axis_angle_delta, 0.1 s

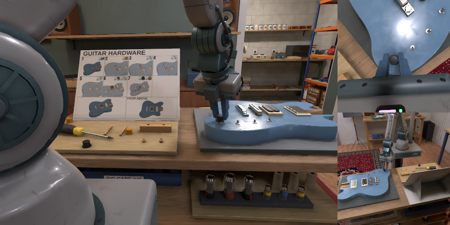R 462 -262 947, 33 -21 -92, -55 -83 -1, 18. Camera -96 -152 1134, 95 7 -31, 7 -100 -2

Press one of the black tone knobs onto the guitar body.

position: 0.0 0.0 -0.5; gripper: 1.3
